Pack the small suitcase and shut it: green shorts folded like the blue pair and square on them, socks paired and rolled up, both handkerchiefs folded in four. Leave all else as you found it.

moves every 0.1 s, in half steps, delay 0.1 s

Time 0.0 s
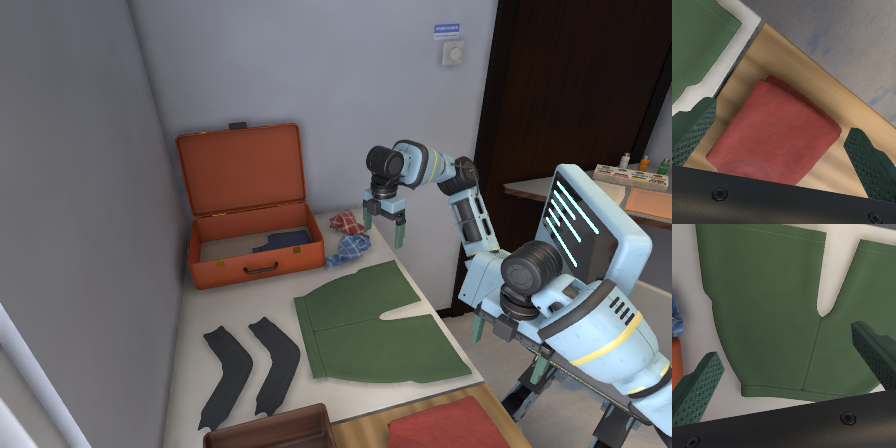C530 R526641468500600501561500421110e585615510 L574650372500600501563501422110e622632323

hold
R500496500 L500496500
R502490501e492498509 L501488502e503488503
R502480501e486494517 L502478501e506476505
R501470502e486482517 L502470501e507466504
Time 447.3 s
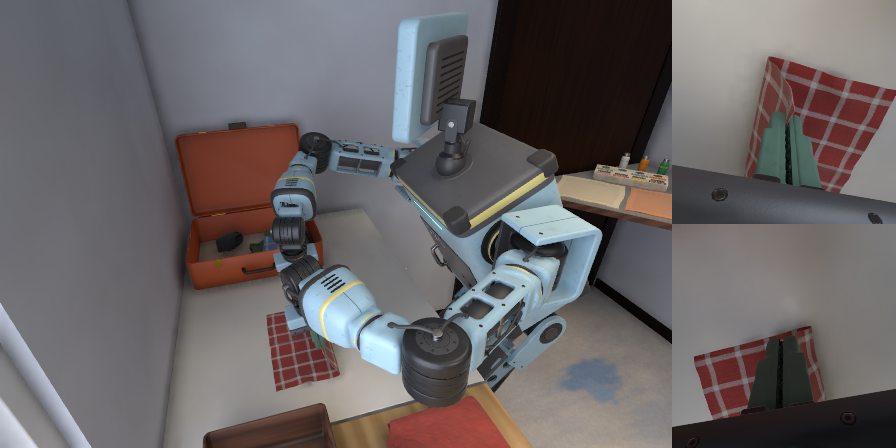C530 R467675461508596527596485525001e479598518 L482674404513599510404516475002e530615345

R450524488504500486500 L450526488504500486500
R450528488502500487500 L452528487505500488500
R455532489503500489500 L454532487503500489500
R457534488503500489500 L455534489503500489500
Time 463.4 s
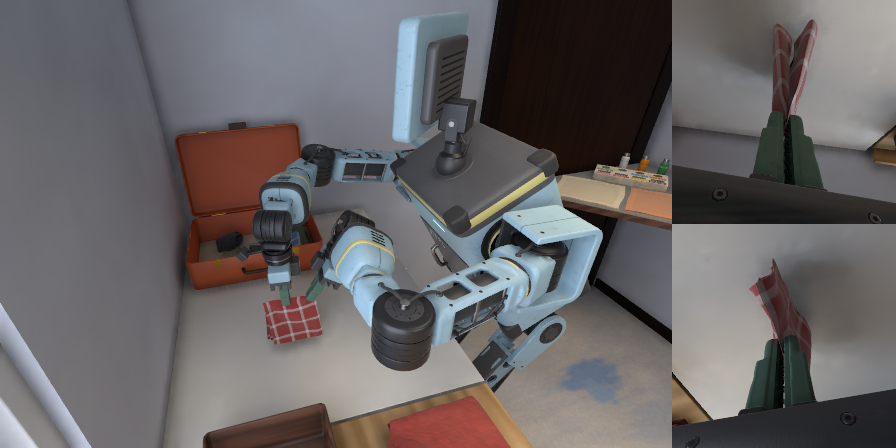C530 R463658427504600500494500600003e482598501 L477657430447585497506500400004e522612356

R486474523500528500500 L487474506500530500500
R487476525500528500500 L485476507500528500500
R485478527500528500500 L485478505500528500500
R488482522500522500500 L487482504500522500500
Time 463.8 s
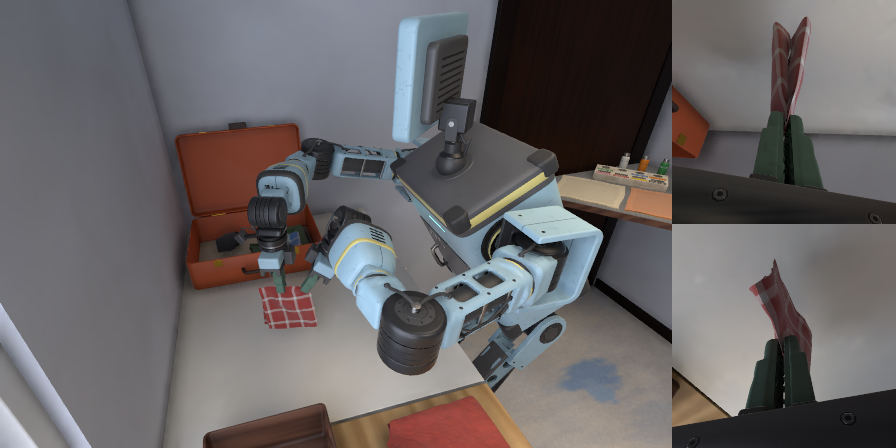C530 R460653433503600499516500599003e481595507 L474652431448585508484500401004e524610353

R490488516500516500500 L490486503500516500500
R494494508
R497498503502504499500
Re503492497
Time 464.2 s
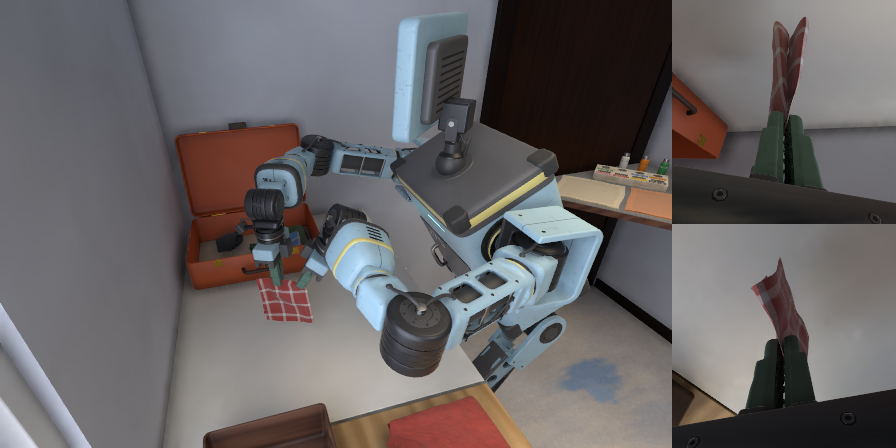C530 R459651435504600499523500597003e481594508 L473650431448585512477500403004e525609352

R500502500 Le501494498
L500500500500502500500
hold
R500500500
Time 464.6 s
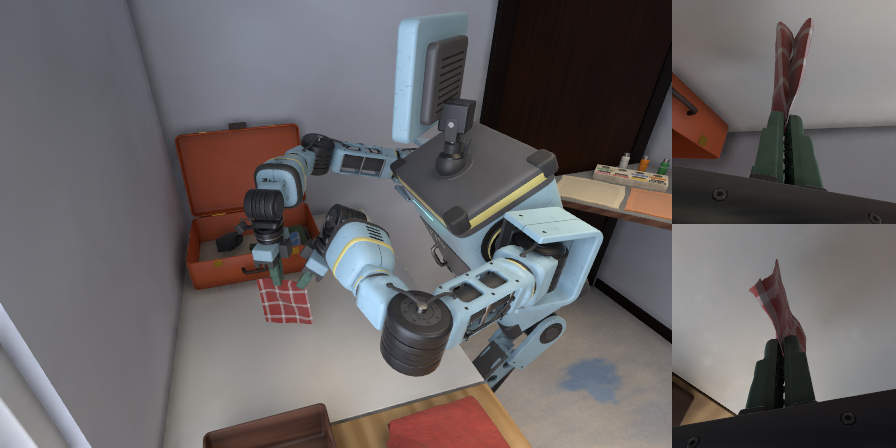C530 R459651435504600500524500597003e482593508 L473650431448585512476500403004e525608352

hold
hold
hold
hold
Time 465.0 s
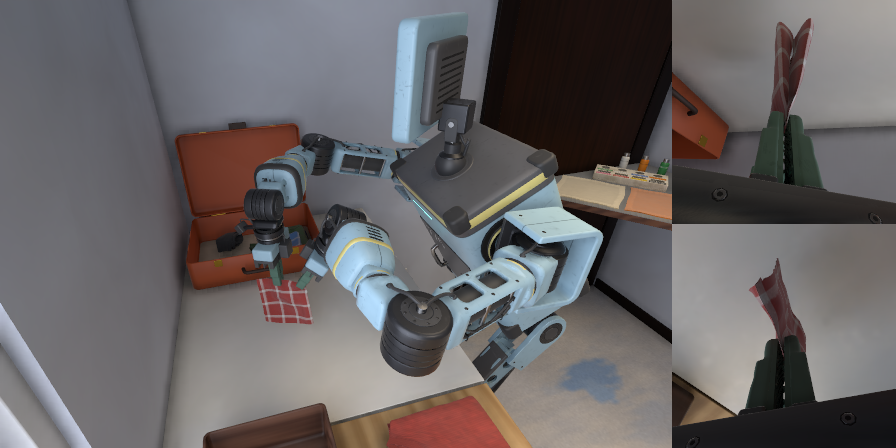C530 R459651435504600500523500597003e482593508 L473650431449585512476500403004e525609352

hold
hold
hold
hold
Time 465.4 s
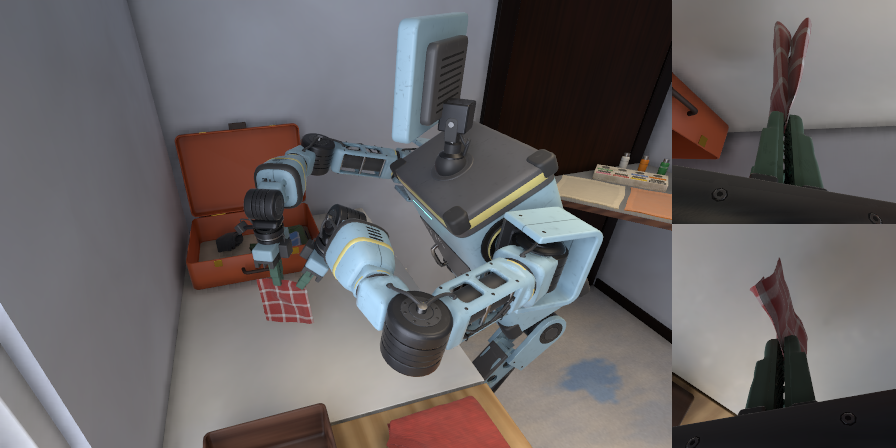C530 R459651435504600500523500597003e482593508 L473650431449585512476500403004e525609352

hold
hold
hold
hold
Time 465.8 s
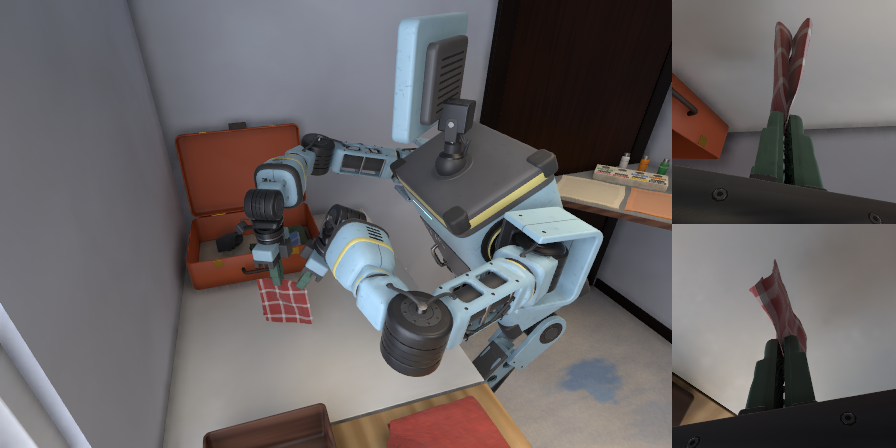C530 R459651435504600500523500597003e482593508 L473650431449585512476500403004e525609352

hold
hold
hold
hold
